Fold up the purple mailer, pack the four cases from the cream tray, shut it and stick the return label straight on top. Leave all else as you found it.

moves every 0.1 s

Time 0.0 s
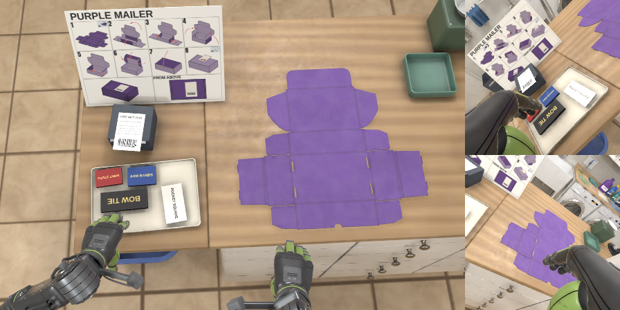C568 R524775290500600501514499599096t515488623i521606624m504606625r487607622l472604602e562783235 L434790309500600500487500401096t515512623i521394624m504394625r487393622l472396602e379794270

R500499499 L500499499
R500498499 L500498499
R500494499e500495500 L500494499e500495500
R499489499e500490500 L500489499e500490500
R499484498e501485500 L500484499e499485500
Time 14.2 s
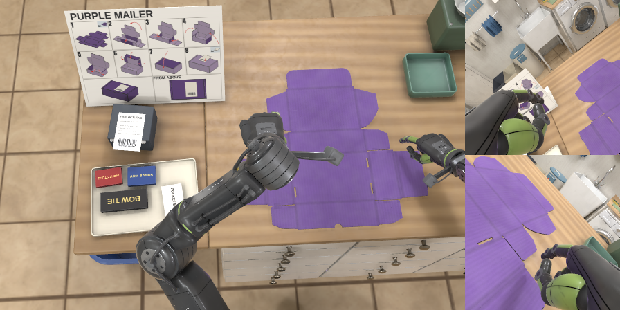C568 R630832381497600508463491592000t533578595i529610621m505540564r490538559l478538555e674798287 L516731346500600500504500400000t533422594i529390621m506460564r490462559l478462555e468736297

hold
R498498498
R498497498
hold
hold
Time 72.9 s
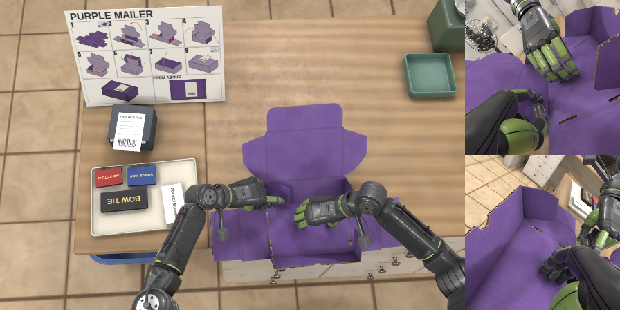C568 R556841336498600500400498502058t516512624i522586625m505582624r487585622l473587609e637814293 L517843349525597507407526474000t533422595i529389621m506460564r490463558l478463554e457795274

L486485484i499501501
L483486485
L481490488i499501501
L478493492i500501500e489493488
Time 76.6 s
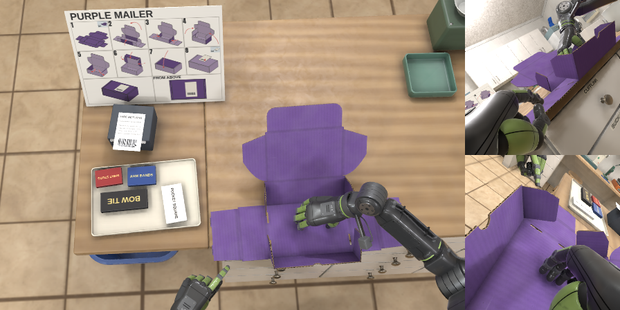C568 R556841335498600501400498502058t515512624i521586625m504583624r487585622l473587609e637814293 L486851296537575555459566438000t533422595i529390621m506460564r490463558l478463554e470826185

L504542491507494496500
L504537504504497498500
L502526517501499499500
L501513526
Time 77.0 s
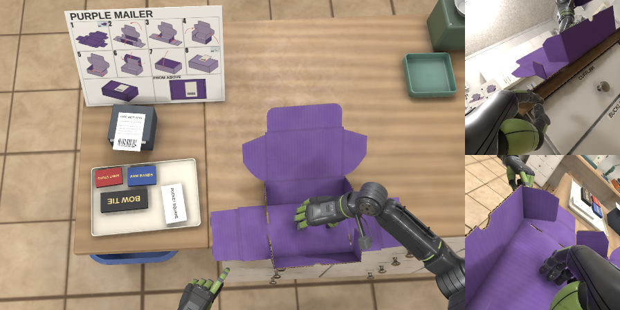C568 R556841335498600501400498502058t515512624i521587625m504583624r487585622l473587609e637814293 L487865300537570561464571440000t533422595i529390621m506460564r490463558l478463554e483835188

L500503530e488507524
L502485524499502501500e480499517
L503464515499505501500e472490509
L503452511498512502500e458482513
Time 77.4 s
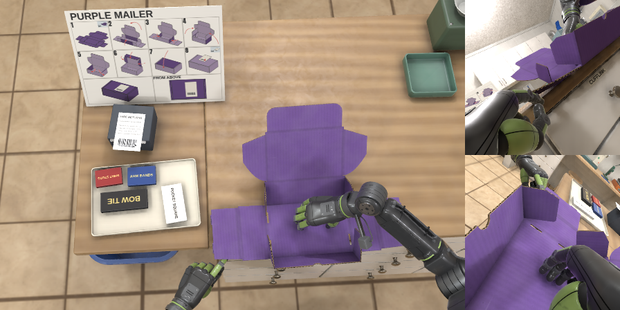C568 R556841335498600501400498502058t516512624i521586625m505583624r487585622l473587609e637814293 L488856308540572557459570441000t533422595i529391621m506460564r490463558l478463554e475835195

L501451512495518504500
L502455517493522506500
L505462521493524507500
L508469522493524509500
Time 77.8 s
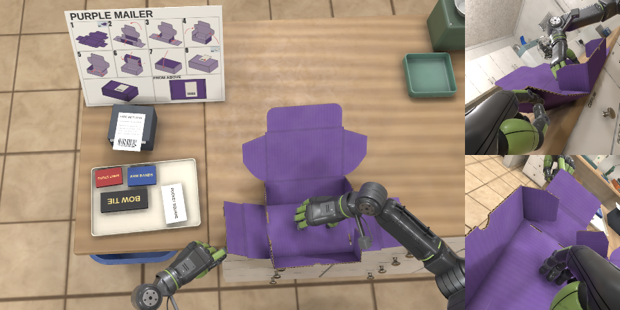C568 R556841335498600501400498502058t516512624i521586625m505583624r487585622l473587609e637814293 L489839315548581535435559453000t533422595i529391622m506460564r490463558l478463554e454824212

L510473520493524510500
L512477519494523511500i500498499
L514478519495522512500i500497499
L518478519496521513500
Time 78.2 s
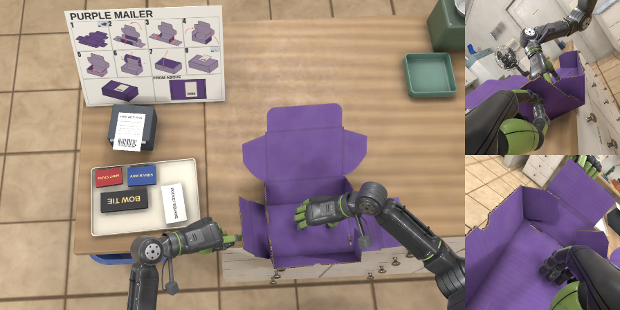C568 R556841336498600501400498502058t516512624i522586625m505583624r487585622l473587609e637814293 L494830322541591512413542474000t533422595i529391622m506460564r490463558l478463554e447814238

L522479519497520513500
L525482517498516512500
L525485514499511510500i500498499
L521491508499506506500
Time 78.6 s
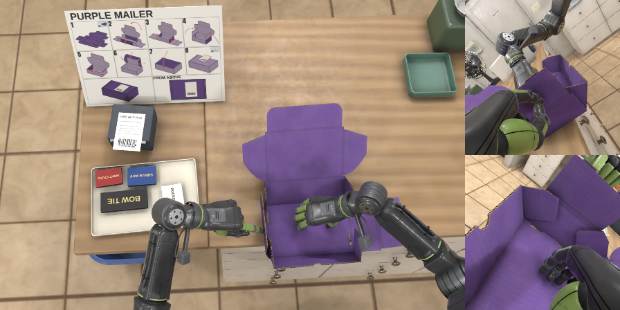C568 R556841336498600500400498502058t516512624i522586625m505583624r487585622l473587609e637814293 L503824328527596502404527493000t533422595i529390621m506460564r490463558l478463554e453809259

L515497503
L494499499500499501500
L470497496501498501500
L459492496500497502500i500499500
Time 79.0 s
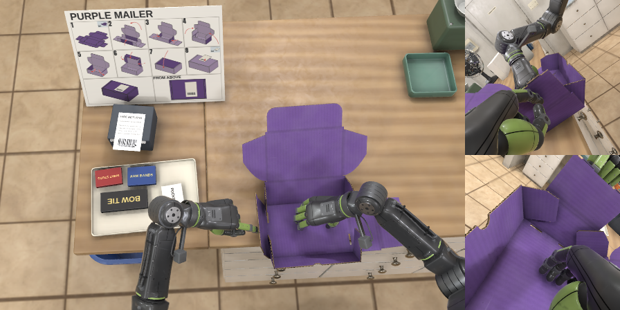C568 R556841336498600500400498502058t516512624i522586625m505583624r487585622l473587609e637814293 L497823327525597502404525492000t533422595i529389621m506460564r490463558l478463554e452808260

L463486497500497503500
L480474500499496506500
L500461503499495509500i500501500
L517463507498495511500
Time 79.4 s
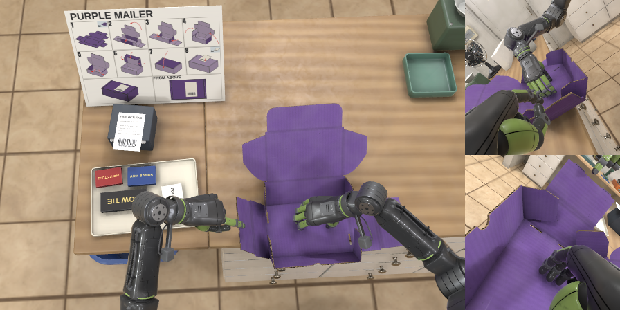C568 R556841336498600500400498502058t516512624i522586625m505583624r487585622l473587609e637814293 L490811328515599502402515485000t533422595i529389621m506460564r490463558l478463554e449801261

L529477510498496511500
L538493514498496510500
L543505515498497508500
L533507511499498505500
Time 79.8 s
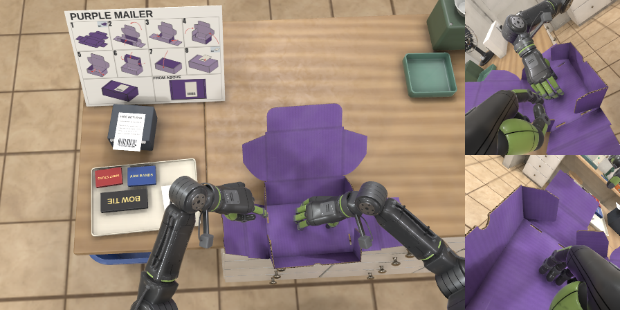C568 R556841336498600500400498502058t516512624i522586625m505583624r487585622l473587609e637814293 L505809333501600499402501480000t533422595i529390621m506460564r490463558l478463554e455798272

L515503504
L503499500
L500499499
R504509499
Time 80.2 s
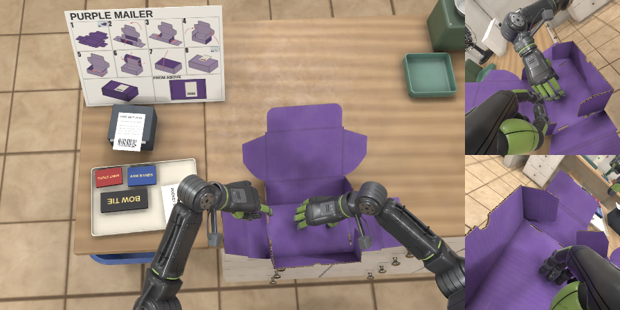C568 R556841336498600500400498502058t516512624i522586625m505583624r487585622l473587609e637814293 L507809334501600500402501480000t533422595i529390621m506460564r490463558l478463554e457798274

R506495497
R507475495 L502499500500500501500
R506456495
R506449495 L501498497
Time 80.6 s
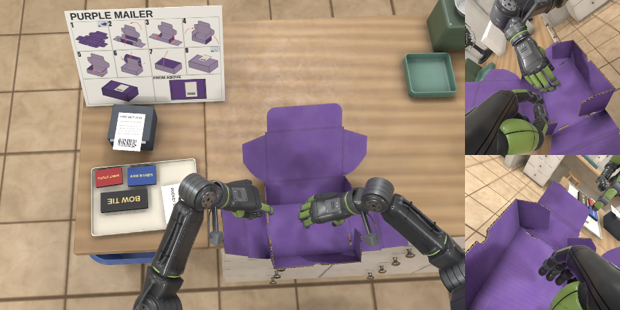C568 R558829334500600500400500502059t515510624i521584625m504584625r487585622l473587609e638810295 L507810335500600500402500480000t533422595i529390621m506460564r491463558l478463554e457798274

R511453497500500500500
R517460500500500501500
R529472505500499503500
R541485509499499506500
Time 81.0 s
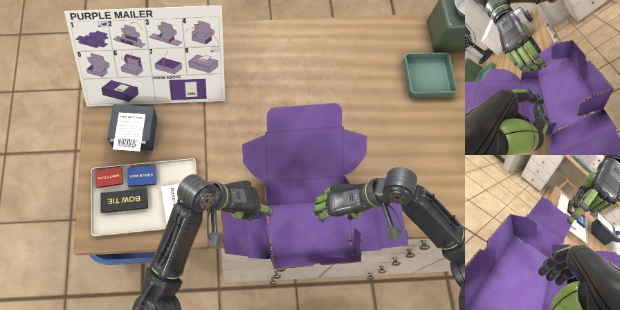C568 R568815335497600500400497501059t515510624i521584625m504584625r487585622l473587609e643803297 L506810334500600500402500480000t533422595i529390621m506460564r491463558l478463554e457798273

R548492511499499507500
R549494512499498507500
R549494512500498507500
R548494512500498507500
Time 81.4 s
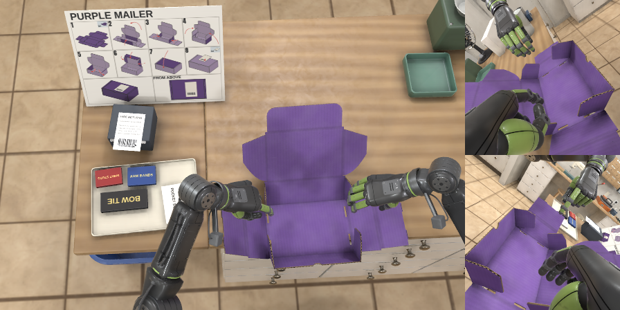C568 R589812340486599500401486499059t515510624i521584625m504584625r487585622l473587609e655804291 L507809334500600500402500480000t533422595i529390621m506460564r491463558l478463554e457798273

R548493512499499506500
R547493512499499506500
R534496508500499504500
R515498503
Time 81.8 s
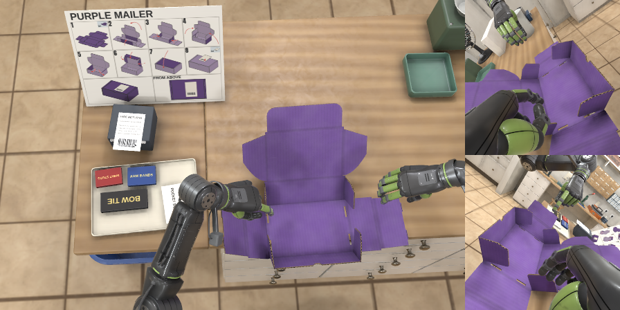C568 R605811345479598499402479497059t515510624i521584625m504584625r487585622l473587609e663802288 L507809334500600500402500480000t533422595i529390621m506460564r491463558l478463554e457798273

hold
hold
R498499498500500500500
hold
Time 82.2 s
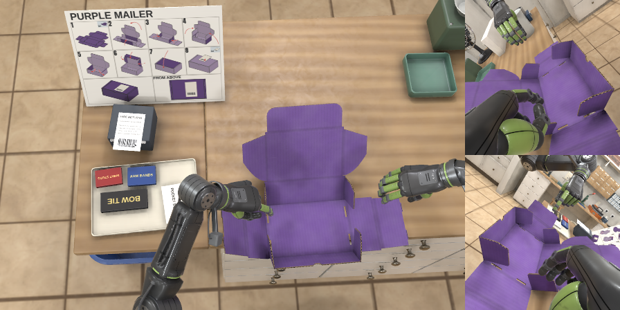C568 R605811345479598499402479497059t515510624i521584625m504584625r487585622l473587609e663802288 L507810334500600500402500480000t533422595i529390621m506460564r490463558l478463554e457798273

hold
Lt499509511i498501501m500501507r500501502
Lt496532526i496502503m500497530r500503517l501504507
Lt490568531i494504503m499473554r498485551l501500533
Lt486577519i494504503m498441553r497452561l497472552
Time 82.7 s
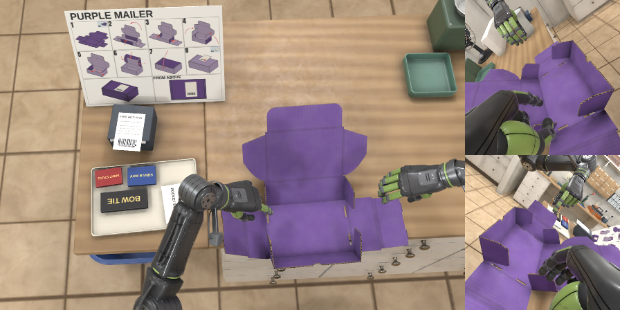C568 R605811345479598499402479497059t515510624i521584625m504584625r487585622l473587609e663802288 L507810334500600500402500480011t530450619i525391623m505458594r490466578l480467564e457798273

Lt486559504m499444532r497433544l492433541
Lt490533496m500463509r499443515l493438519
Lm500480499l498462498
Lm500489499r500488498l500486494
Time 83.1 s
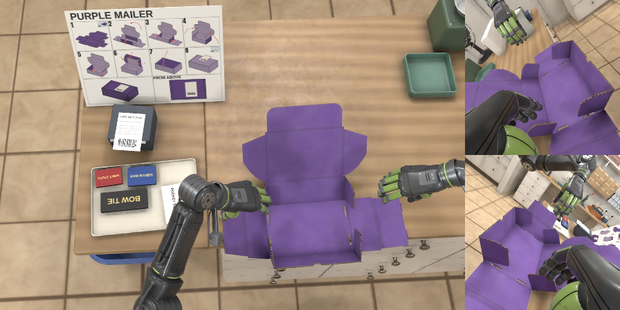C568 R605811345479598499402479497059t515510624i521584625m504584625r487585622l473587609e663802288 L507810334500600500402500480096t515511623i521396625m504401626r488398622l472403606e457798273

Ll500492496
hold
Rt504501501i500504500m500501500 Lr500499500
Rt528516500i501516498m500512501r500504500l499500500
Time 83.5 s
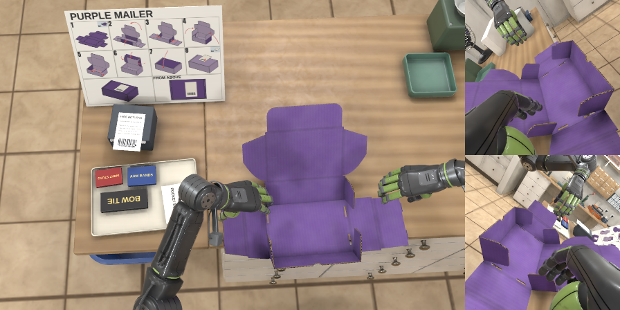C568 R605811345479598499402479497060t516510624i521584625m504584625r487585622l473587609e663802288 L507810334500600500402500480096t515512623i521396625m504394625r488393621l472396602e457798273

Rt550541488i503541488m499536498r499514499l497506498
Rt551563469i504546480m500556486r497536493l493516493
Rt523573455i504540476m500550481r496552479l490530482
Rt493559459i503522483m501530483r496543478l491528479
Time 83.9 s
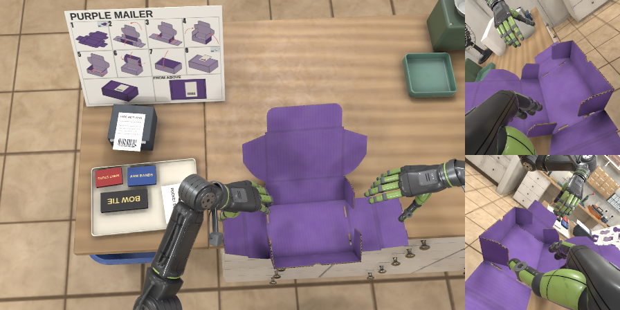C568 R605811345479598499402479497052t575568598i525632608m504637616r485620616l466603603e663802288 L507810334500600500402500480096t515512623i521396625m504394625r488393621l472396602e457798273

Rt483535476i502511489m500512491
Rt490513491m500508492r499508492
Rt493504499r500503497l499503496
Rt496502500i500501499l499502498
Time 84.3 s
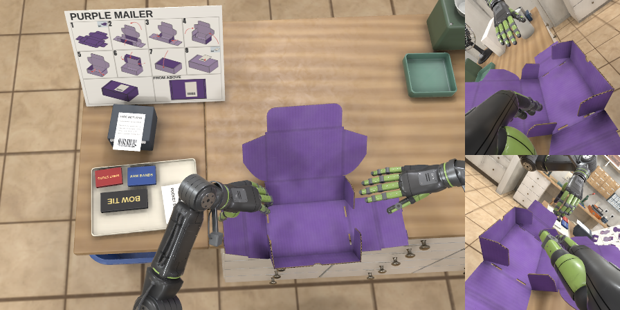C568 R605811345479598499402479497031t559602575i527643597m504652603r482644598l461621586e663802288 L507810334500600500402500480096t515512623i521396625m504394625r488393621l472396602e457798273

hold
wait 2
Rt501500500
hold
R498501499499500500500 L504500499t500487501i500507500m500508500r500507500l501505503
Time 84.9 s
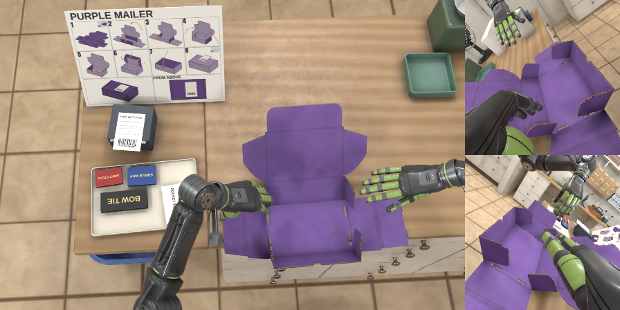C568 R605811345479598499402479497031t557603575i527644597m504653602r483645598l460623585e663802288 L507810334500600500402500480096t515512623i521396625m504394625r488393621l472396602e457798273

R487511500493500503500 L517503499500501500500t500482501i500512500m500513500r500512500l501509505
R477520502487500505500t498501500 L531506499500502500500t500484501i500513500m500513500r500512500
R472525503485500506500 L537507499500502500500t500493500i500512500m500512500r500512500l500509504
R471525502485500506500 L538507499t500494500i500506500m500506500r500511500l500509503
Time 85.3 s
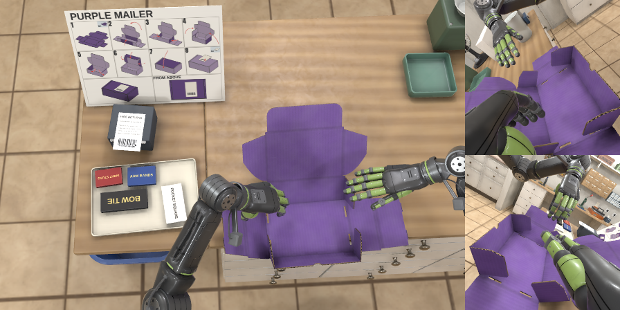C568 R595820345472594481404472502030t556604575i527644597m504653602r483645598l460623585e656805291 L520813334500600499402500482069t515495624i521412625m504410625r488409622l472406608e462800277

R472524501485500505500t500500499 L537507499500502500500t500496500i500506500m500505500r500505500l500508502
R475521500486500505500t501500500 L536507498t500498500i500501500m500501500r500504500
R485512500492501503500t500500499 L535507498501502499500t501492500i500504500m500502500
R495504499t499500500 L532510498t500499500i500501500m499500500
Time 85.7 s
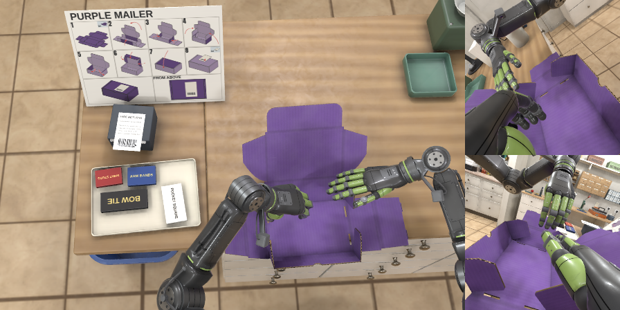C568 R586827346466588466406467507030t556604574i527644597m504653602r483645598l460623585e646808293 L535816334500600500401500485060t515489624i521416625m504413625r488414622l472413609e470803281

Rt499500500 L524516498500501500500t500493500i500504500m500502500
L515523498500501500500t500503500i500499500m500503500
L507528499
L501532499
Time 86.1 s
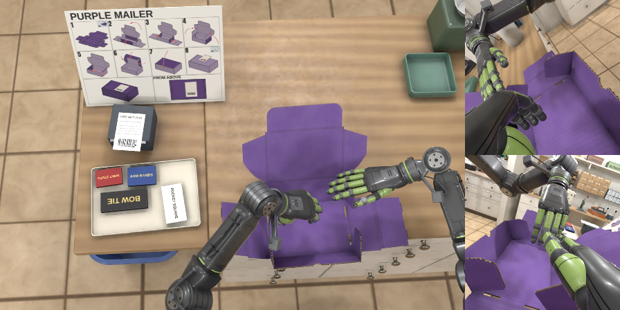C568 R586827345466588466406467507030t555604574i527644597m504653602r483645598l460623585e646808293 L541827334500600500401500486059t515490624i521416625m504415625r488414622l472413609e474808281

L499533500
L499531499
L500527499
L500521499
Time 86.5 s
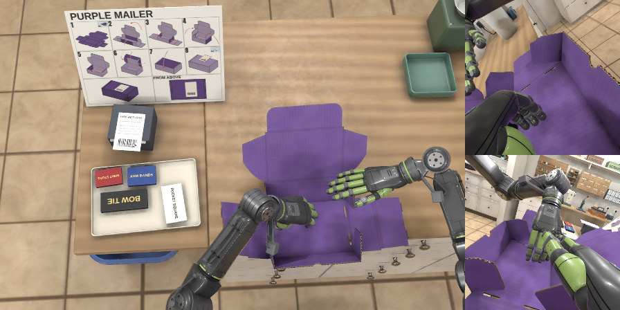C568 R586827346466588466406467507030t555604574i527644597m504653602r483645598l460623585e646808293 L541840334500600500401500486060t515490624i521416625m504415625r488414622l472413609e474814277

L500515499
L500510498
L500504499
hold
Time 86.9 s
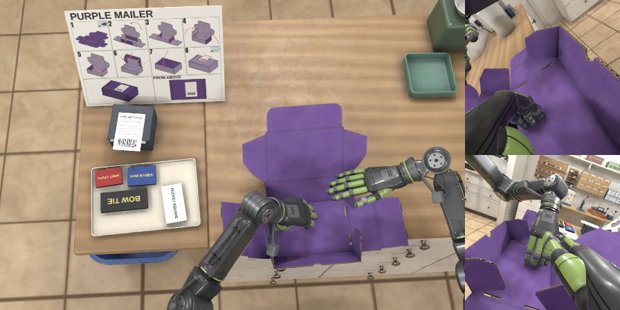C568 R586827345466588466406467507030t555604574i527644597m504653602r483645598l460623585e646808293 L541843334500600500401500486060t515491624i521416625m504416625r488414622l472413609e474815276

L499504499
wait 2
Lt499500501m500499501
R499499500
R499499501 Lt499499501
hold
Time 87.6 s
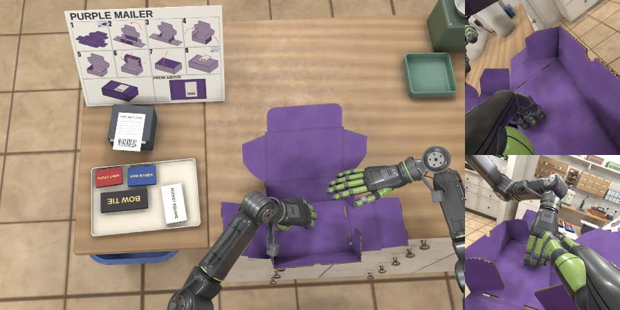C568 R586827346466588466406467507030t555604574i527644597m504653602r483645598l460623585e645808294 L541843334500600500401500486060t515491625i521416625m504416625r488414622l472413609e474815276

hold
R499500499
R497507502 L499507499
R495514505 L499509499
R495517504498500500500
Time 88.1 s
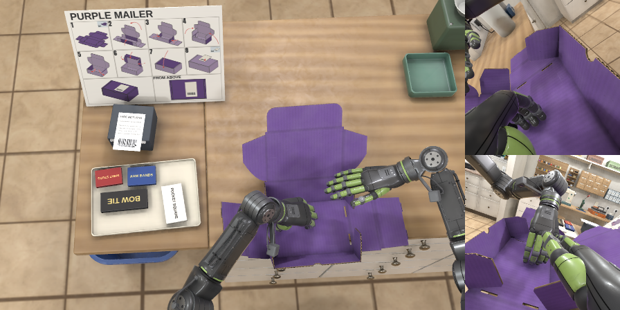C568 R585830347466588466406467507030t555604574i527644597m504653602r483645598l460623585e643808294 L541843334500600500401500486060t515491625i521416625m504416625r488414622l472413609e474815276

R496518501497500500500 Lt499499500m499498500
R498514495497500500500e500503498
R500508488498500500500
R501501483498500500500
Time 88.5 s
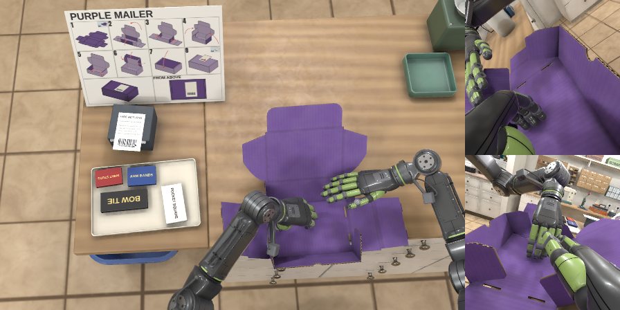C568 R584836345466586463406467508030t555604574i527644597m504653602r483645598l460623585e643810293 L541843334499600500401499486060t516491625i521416625m504416625r488414622l472413609e474815276

R500499480497500499500 Lt498499500m500498501
R500497480496500499500
R500497480495500500500 Lm500497501
R500498479495500500500
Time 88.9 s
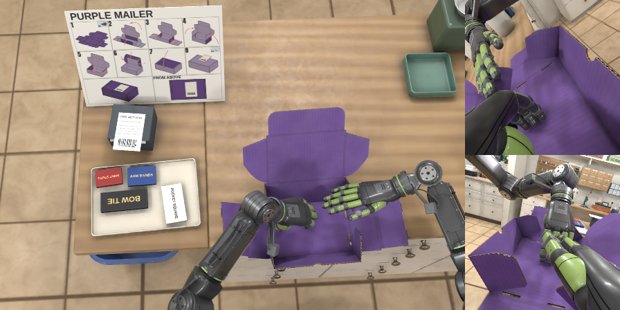C568 R584836337466584458406468510030t555604574i527644597m504653602r483645598l460623585e648814288 L541843334500600500401500486061t516491625i521416625m504416625r488414622l472413609e474815276

R499499479494499499500
R498500479493499499500 Lt497498499
R497503481492500499500
R494507485494500500500l500499501
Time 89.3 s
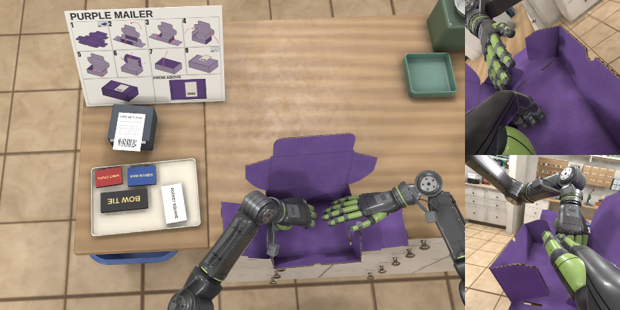C568 R583835328467581451406469513030t555604574i527644597m504653602r483645598l460623584e651818284 L541843334500600500401500486061t515491624i521416625m504416625r488414622l472413609e474815276

R492511489496500500500 Lt497498500
R495509494 Lm500497501
R498506498l499499501
R500503500498500499500 Lt497498501
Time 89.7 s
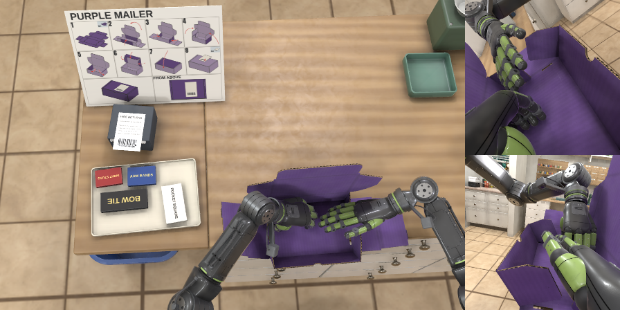C568 R581837325466580450406469513030t555604574i527644597m504653602r483645598l461623585e650820282 L541843334500600500401500485061t515491624i521415625m504415625r488414622l472413609e474815276

Rl498499502
R500503501 L500505498
Rl498499501 L506491495m500497501
Rl498497503 L511474492500500499500
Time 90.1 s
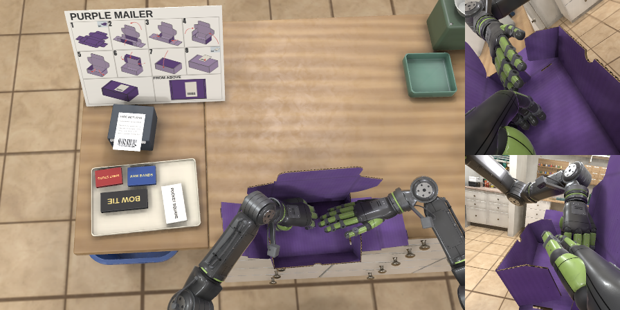C568 R581837325467580450406469513030t555604574i527644597m504653602r483645598l460623586e650820282 L542842333499600500401499485061t513490625i521415625m504414626r488414622l472413609e474815276

Rl499496504 L507459488501497496500t501500500m501500500e492489503
Rr497498502l498501498 L501453482502495492500t502501500m501498499
Rr495498503l499503495 L496454479503494491500
Rr498500500l499505493 L492462476502492491500
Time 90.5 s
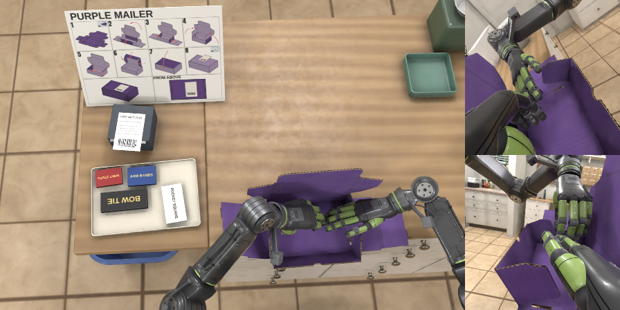C568 R581838325466580450406468513030t555604574i527644597m504654602r484645597l460619590e651820282 L543825327508600502403508479060t514490625i521416625m504415625r488415622l472413609e469812275

Rr499500500l499504494 L495473470502492490500t501501500m500501500
Rr500501498l499503495 L499484464503493489500
Rr500501498l499503495 L503492458503493488500
Rl500502495 L505496457503493489500
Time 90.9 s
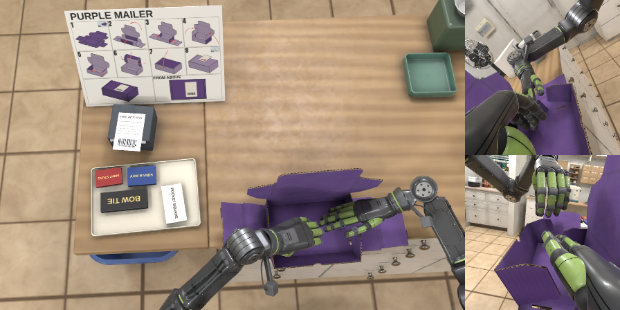C568 R581838325467580450406469513030t555604574i527644597m504654602r482643600l460622587e651820282 L542817312523597508408525468060t515491625i521416625m504415625r488415622l472413609e459815262

Rr500502497l500502495 L504498472502496493500
Rl501499499 L502499490
Rl500500497
Rr500503497
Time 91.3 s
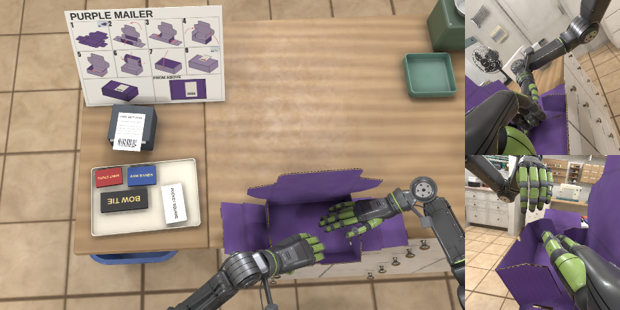C568 R581838325467580449406469513030t555604574i527644597m504654602r483642601l460623583e650820282 L543816305529595511411531466060t515491625i521416625m504416625r488415622l472413609e456817255

Rl499501499
Rr500503496
Rr500503497 L500500498
Rr500501498
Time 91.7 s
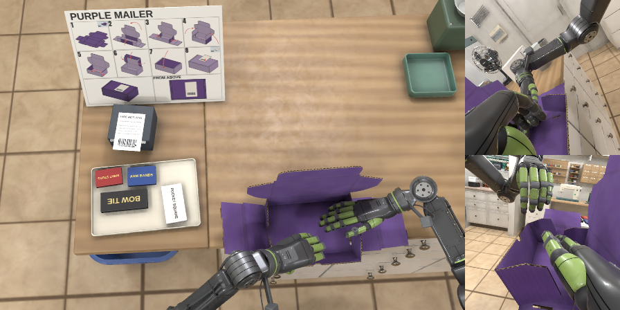C568 R581838325467580449406469513030t555604574i527644597m504654602r483646597l460624582e650820282 L543816305529595511411531466060t515491625i521416625m504416625r488415622l472413609e456817255

Rr500499500l500500502
Rl500499502
Rr500499500l500499502
Rr500499500
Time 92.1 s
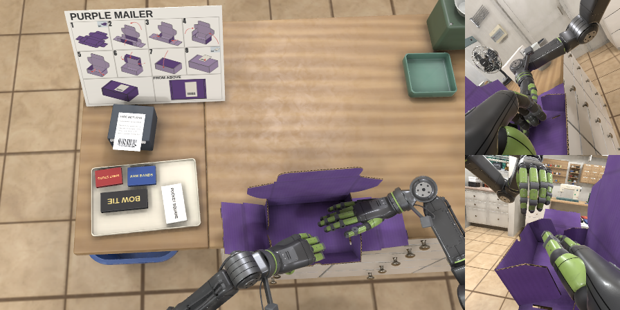C568 R581838325467580449406469513030t555604574i527644597m504654602r483642601l460624583e650820282 L543817305529595511411531466060t515491625i521416625m504416625r488415622l472413609e456817255

Rr499503496l499501500 Lt505498500i500496500m500499500
Rl500500501 Lt531481499i501484498m500488501r500496500l500499500
Rl500498502 Lt551457486i503463490m500464498r499484499l497492498
Rl500498502 Lt550436468i505453479m500444486r497461492l493481492
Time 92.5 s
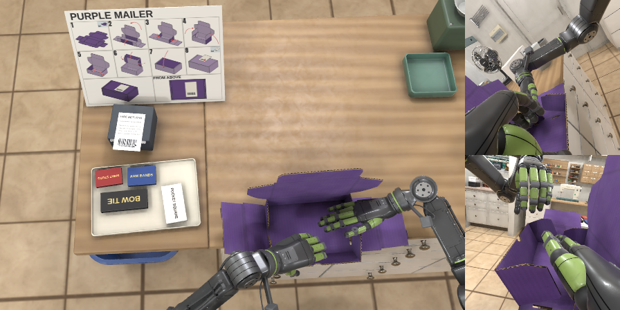C568 R581838325467580449406469513030t555604574i527644597m504654602r482642602l460624584e650820282 L543817305529595511411531466060t544476624i522399623m504402627r488410622l472411609e456817255

Rl500498502 Lt520427455i504462477m500450481r496454484l490474485
Rr500503496l500498502 L500499499t491442460i503478483m500471483r496463482l491476482
Lt481466477i501489490m500489491l494482483
Lt488489493i501496497m500498498r499494495
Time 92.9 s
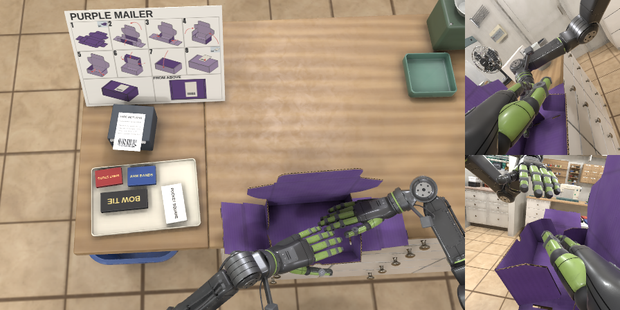C568 R581838325467580449406469513030t555604574i527644597m504654602r483642602l461621586e650820282 L543817305529595511411531466029t561400576i526359600m504353608r483362604l461382590e456817255

Rl499500500 Lt496502505i501507507m500526515r500509506l499497497
Lt494512513i502515513m501580513r503555518l502522515
Rl499501500 Lt486518517i502524518m501604474r506595491l511566513
Lt478518513i502520513m501579445r507588452l517582479
